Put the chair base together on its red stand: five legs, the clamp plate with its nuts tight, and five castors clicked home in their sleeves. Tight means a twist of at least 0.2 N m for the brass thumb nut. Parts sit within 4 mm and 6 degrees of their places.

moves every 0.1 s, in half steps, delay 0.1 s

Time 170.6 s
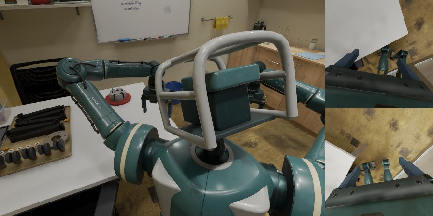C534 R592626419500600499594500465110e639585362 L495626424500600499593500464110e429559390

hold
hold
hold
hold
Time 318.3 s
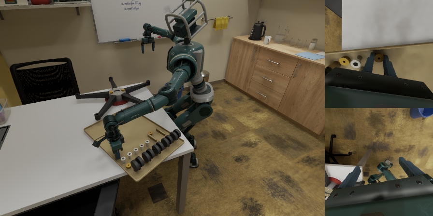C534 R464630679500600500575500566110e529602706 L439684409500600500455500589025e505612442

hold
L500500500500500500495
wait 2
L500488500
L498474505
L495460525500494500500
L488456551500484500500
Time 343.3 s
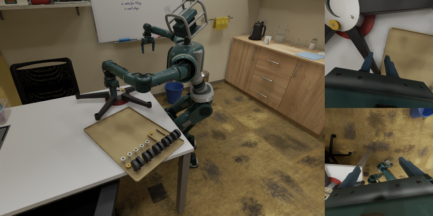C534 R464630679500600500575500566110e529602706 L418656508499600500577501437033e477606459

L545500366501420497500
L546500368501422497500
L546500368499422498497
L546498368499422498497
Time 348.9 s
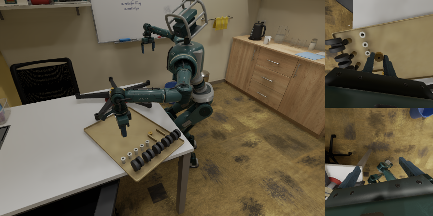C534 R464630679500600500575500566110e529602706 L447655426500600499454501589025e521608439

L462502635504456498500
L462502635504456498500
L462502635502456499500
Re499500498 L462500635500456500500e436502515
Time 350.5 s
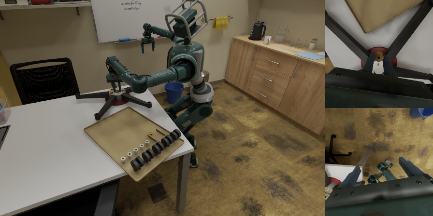C534 R464630679500600500575500566110e529602706 L417655537501600500401501485025e462611479

L486528550501482502500
L493526522
hold
L498506501
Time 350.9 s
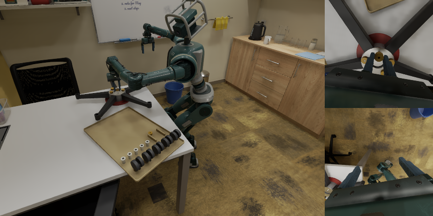C534 R464630679500600500575500566110e529602706 L415661546500600500403500474025e459614485

L500500500500498500500
hold
L499500498500500500500
L499500498
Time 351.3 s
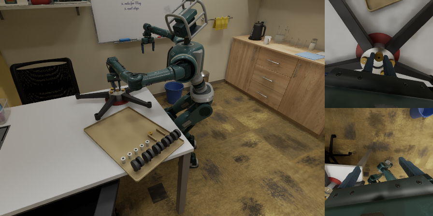C534 R464630679500600500575500566110e529602706 L415661546500600500404500474025e459614485

hold
hold
L502506499
L501514497e501498497
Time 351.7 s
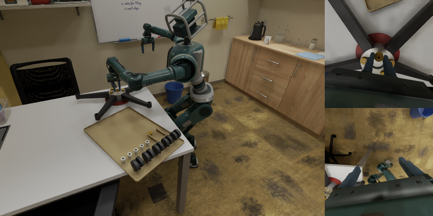C534 R464630679500600500575500566110e529602706 L415661546500600500403500474025e459614485

L501518497
L499514498
hold
L500512500
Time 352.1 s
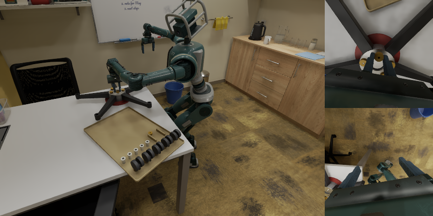C534 R464630679500600500575500566110e529602706 L415663546500600501403500474025e459614484

hold
hold
L500508500
L498504501
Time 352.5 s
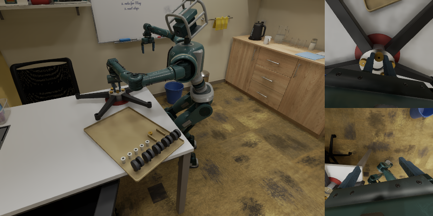C534 R464630679500600500575500566110e529602706 L415663546500600501404500474025e459614484

hold
L499502498
L501502497
hold
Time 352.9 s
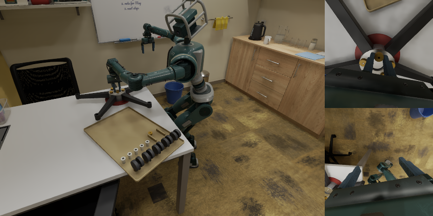C534 R464630679500600500575500566110e529602706 L415663545500600501403500474025e459614484

L504504500
L504504503
L502502504
L498502505
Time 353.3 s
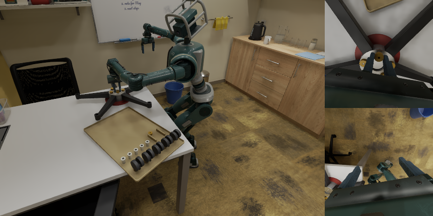C534 R464630679500600500575500566110e529602706 L415663545500600500404500474025e459614484

L497502504
L496502500
L496500497
L497500495
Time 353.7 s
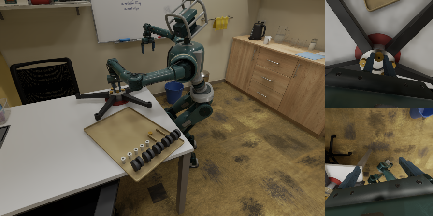C534 R464630679500600500575500566110e529602706 L415663546501600501403501474025e459614485

L501500493
L502500495
L501502497
L498506501
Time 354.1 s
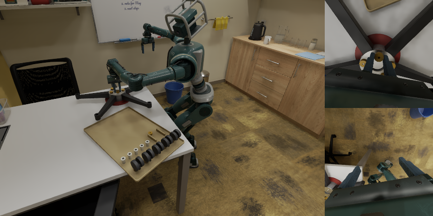C534 R464630679500600500575500566110e529602706 L415664546500600501403500474025e459614484

hold
hold
hold
L499506498498550501500
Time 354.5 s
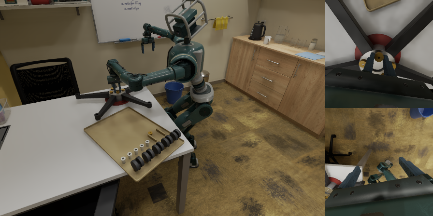C534 R464630679500600500575500566110e529602706 L415664546500600501403500474025e459615484

L499512498500600500500
L499514498500622500500e500500500
L497510499500624500500e501492497
L496508497501626502500
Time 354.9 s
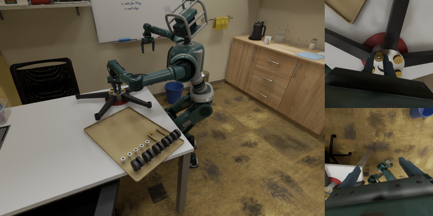C534 R464630679500600500575500566110e529602706 L415666546501600500413500549025e459614484

L496508497501626502500
L496508497500626500500
L496508497498624501500e500496500
L497508499501624502500e501494497
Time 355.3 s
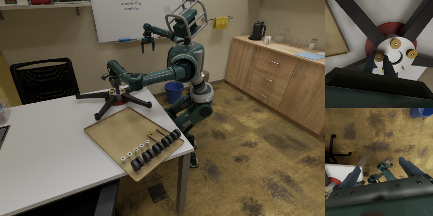C534 R464630679500600500575500566110e529602706 L415666546500600500484500599025e459614484

L497508499501626502500e501496497
L497508499500626500500e500498500
L497508499498626501500e500498500
L497508499498626501500
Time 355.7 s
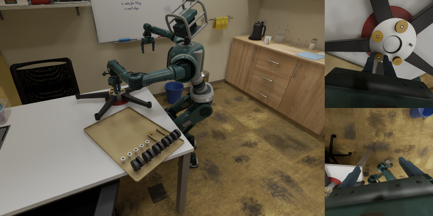C534 R464630679500600500575500566110e529602706 L415666546500600500567500574025e459613484

L497508499500626500500
L497506499500626500500
L497506499500626500500e500494500
L497506499500624500500
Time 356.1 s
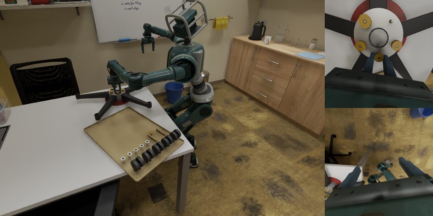C534 R464630679500600500575500566110e529602706 L415666546500600500600500493025e459612484

L497506499501624502500
L497506499501626502500
L497506499500626500500e500498500
L497506499500626500500
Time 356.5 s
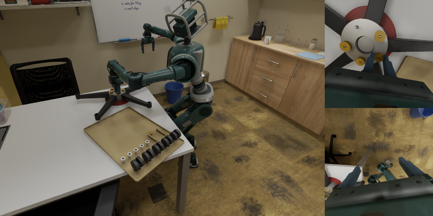C534 R464630679500600500575500566110e529602706 L415666546500600500557500418025e459612484

L497506499500626500500
L497506499501626502500e501498497
L497506499501610502510
L497506499500526500508
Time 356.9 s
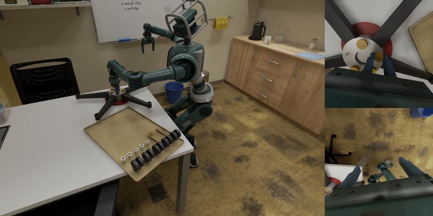C534 R464630679500600500575500566110e529602706 L415666546500600500475500403028e459611484

L498504501500434500500
L500500500500386500500e500500500
L500500500500378500500
L500500500500376500500
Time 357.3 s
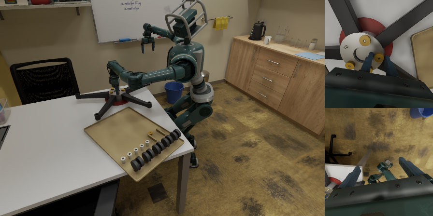C534 R464630679500600500575500566110e529602706 L415667546500600500537500407033e459612484

L501500502500376500500e500500500
L502500499500374500500
L500500500500374500500
L500500500500376500500
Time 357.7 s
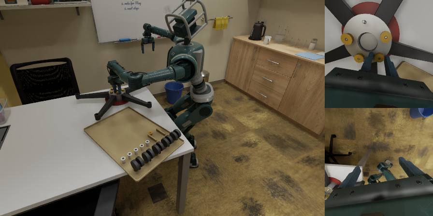C534 R464630679500600500575500566110e529602706 L415667546500600500596500472033e459613484

L500500500500376500500e500502500
L500500500500376500500
L500500500500376500500
L500500500500376500500e500498500
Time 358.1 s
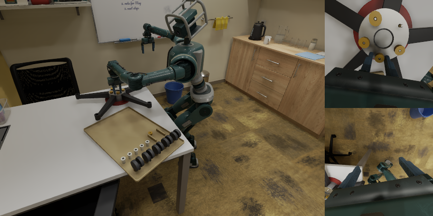C534 R464630679500600500575500566110e529602706 L415667546500600500582500557033e459614484

L500500500500376500500
L500500500500376500500
L500500500502374499500
L500500500500374500500e500500500
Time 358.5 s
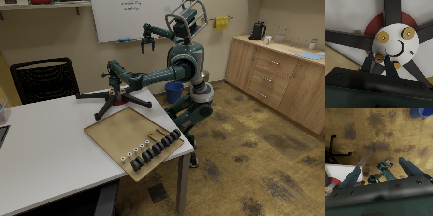C534 R464630679500600500575500566110e529602706 L415667546500600500507500600033e459614484

L500502500500376500500
L501500502500376500500
L500500500500376500500
L500500500500376500500e500500500
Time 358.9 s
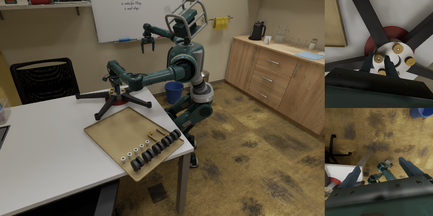C534 R464630679500600500575500566110e529602706 L415667546500600500426500568033e459615484

L500500500500376500500
L500500500500374500500
L500500500500390500487
L500500500500474500500
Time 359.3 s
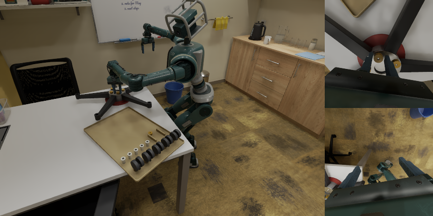C534 R464630679500600500575500566110e529602706 L415667546500600500401500484028e459616485

L500500500500566500500e500494500
L497500499501616502500
L497500499501626502500
L497500499500626500494
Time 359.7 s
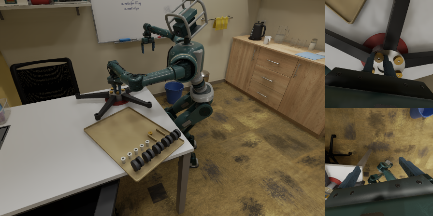C534 R464630679500600500575500566110e529602707 L415667546500600500413500549025e459615484

L497500499500626500500e501492497
L497500499500626500500
L497500499500626500500
L497500499501626502500e498492501
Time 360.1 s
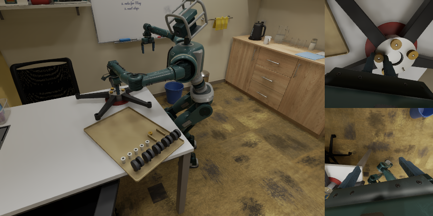C534 R464630679500600500575500566110e529602706 L415667546501600500484500599025e459614484

L497500499501626502500
L497500499501626502500
L497500499500628500500
L497500499500628500500e500496500
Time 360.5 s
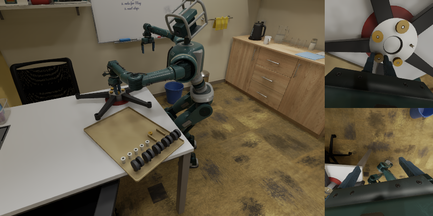C534 R464630679500600500575500566110e529602706 L415667546500600500567500574025e459614484

L497500499500626500500
L497500499500626500500
L497500499500626500500e501490497
L497500499500626500500
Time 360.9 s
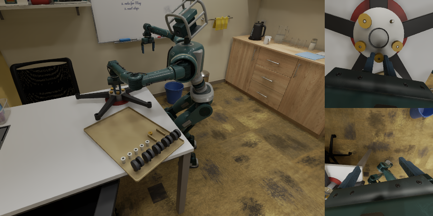C534 R464630679500600500575500566110e529602706 L415667546500600500600500494025e459613484

L497500499500626500500
L497500499500626500500
L497500499500628500500e503496496
L497500499500628500500
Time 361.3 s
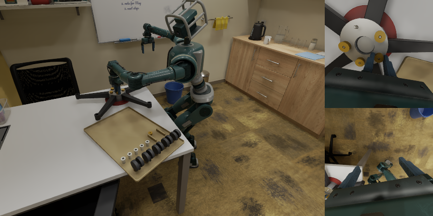C534 R464630679500600500575500566110e529602706 L415667546500600500557500418025e459612484

L497500499500626500500
L497500499500626500500e500496500
L497500499501618502500
L497500499501576502500
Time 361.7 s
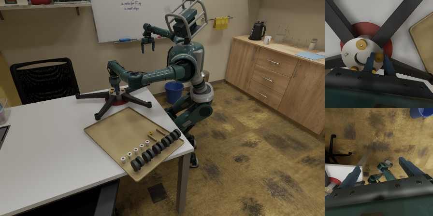C534 R464630679500600500575500566110e529602706 L415667546500600500474500404025e459612484

L497500499500532500500
hold
hold
L497500499501450502510
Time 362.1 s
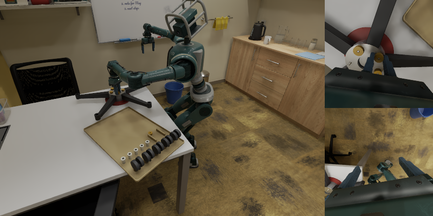C534 R464630679500600500575500566110e529602706 L415667546500600500463500407025e459612484

L497500499501400502508e501498497
L499500498500378500500
L500500500500376500500
L500500500500376500500
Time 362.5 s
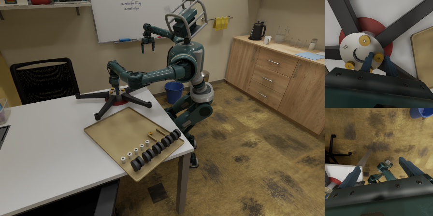C534 R464630679500600500575500566110e529602706 L415667546500600500538500407033e459612484

L500500500500376500500e500500500
L500500500500376500500
L500500500500374500500
L500500500500374500500e500500500
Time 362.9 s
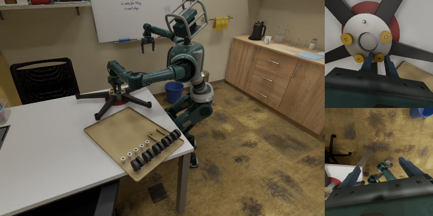C534 R464630679500600500575500566110e529602706 L415667546500600500596500471033e459613484

L500500500500376500500
L501500502500376500500
L501502502502376499500
L500500500500376500500e500498500
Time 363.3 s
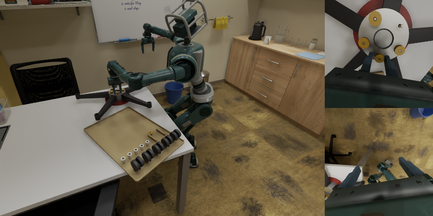C534 R464630679500600500575500566110e529602706 L415667546500600500582500557033e459614484

L499498498500374500500
L500498500500376500500
L500502500500376500500
L500500500500376500500
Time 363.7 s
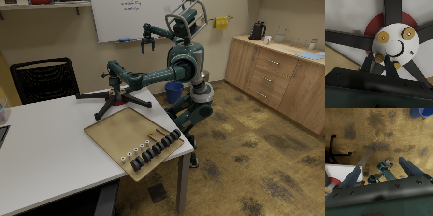C534 R464630679500600500575500566110e529602706 L415667546500600500507500600033e459614484

L500500500500374500500e500500500
L500500500500374500500
L500500500500376500500
L500502500500376500500
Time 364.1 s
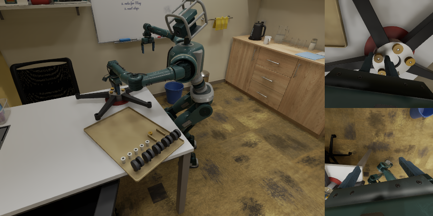C534 R464630679500600500575500566110e529602706 L415667546500600500426500568033e459615484

L500500500500376500500e500500500
L500500500500376500500
L500500500500392500487
L500502500500474500500
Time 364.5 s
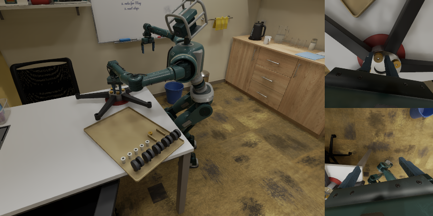C534 R464630679500600500575500566110e529602706 L415667546500600500401500489031e459616484

L500500500501566502500
L497500499501614502500e501494497
L497500499501626502500
L497500499500628500494
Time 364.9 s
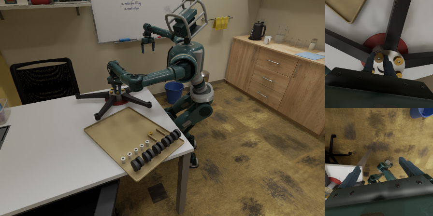C534 R464630679500600500575500566110e529602706 L415667546500600500413500549025e459615484

L497500499500628500500e498490501
L497500499500626500500
L497500499501626502500
L497500499501628502500
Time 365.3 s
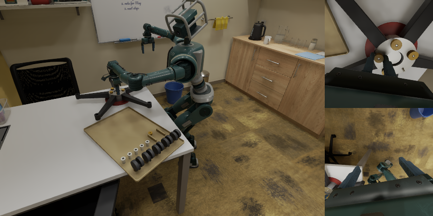C534 R464630679500600500575500566110e529602706 L415667546500600500495500600025e459614484

L497500499501628502500e501492497
L497500499500628500500
L497500499500628500500
L497500499501626502500
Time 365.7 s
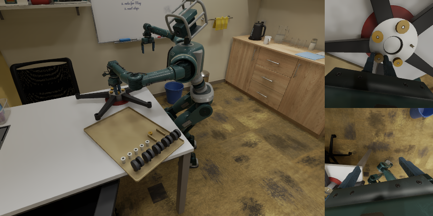C534 R464630679500600500575500566110e529602706 L415667546501600500567499574025e459613484

L497500499501626502500e501492497
L497500499501628502500
L497500499500628500500
L497500499500628500500
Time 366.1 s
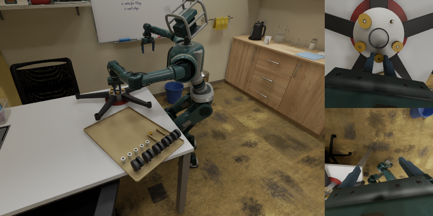C534 R464630679500600500575500566110e529602706 L415667546501600500598499483025e459613484

L497500499501626502500e501494497
L497500499501626502500
L497500499501628502500
L497500499501628502500e500496500
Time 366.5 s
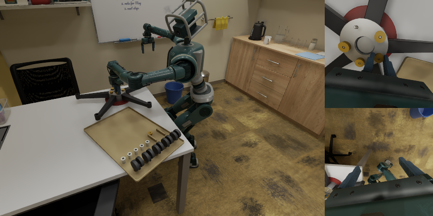C534 R464630679500600500575500566110e529602706 L415667546501600500558500418025e459612484

L497500499501628502500
L497500499501626502500
L497500499501610502510
L497500499501528502508e498496501
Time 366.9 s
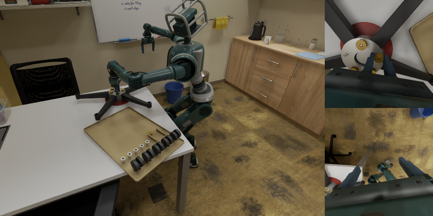C534 R464630679500600500575500566110e529601707 L415667546500600500476500403028e459612484

L497500499500438500500
L500498500500386500500
L500500500500376500500
L500500500500376500500e500500500
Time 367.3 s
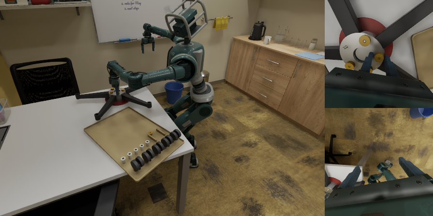C534 R464630679500600500575500566110e529602706 L415667546500600500548500412033e459613484

L500500500500376500500
L500500500500376500500
L500502500500376500500e500502500
L500500500500374500500
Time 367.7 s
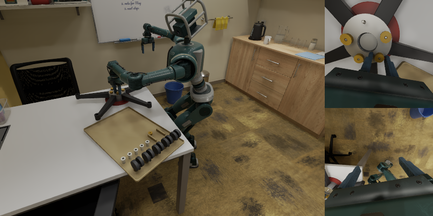C534 R464630679500600500575500566110e529602707 L415667546500600500596500471033e459613484

L500498500500374500500
L500500500499376498500e500498500
L500500500500376500500
L500500500500376500500
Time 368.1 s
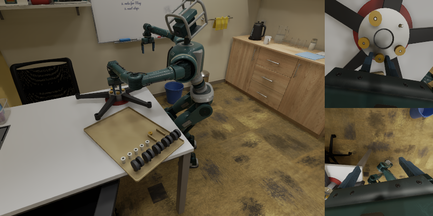C534 R464630679500600500575500566110e529602706 L415667546500600500582500557033e459613484

L500500500500376500500
L500500500500376500500
L501500502500376500500e500498500
L500500500500374500500
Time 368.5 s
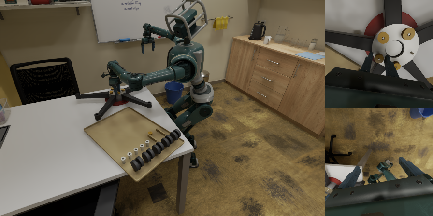C534 R464630679500600500575500566110e529602706 L415667546500600500507500600033e459614484

L500500500500374500500
L500500500500376500500
L500500500500376500500
L500500500500376500500e502504499
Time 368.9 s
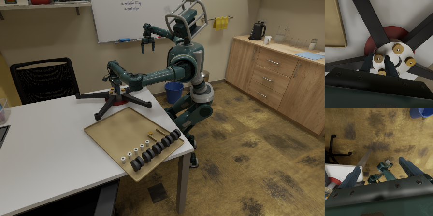C534 R464630679500600500575500566110e529602706 L415667546500600500426500568033e459615485

L500500500501376502500
L500500500501376502500
L500502500500382500500e500504500
L500500500500424500500
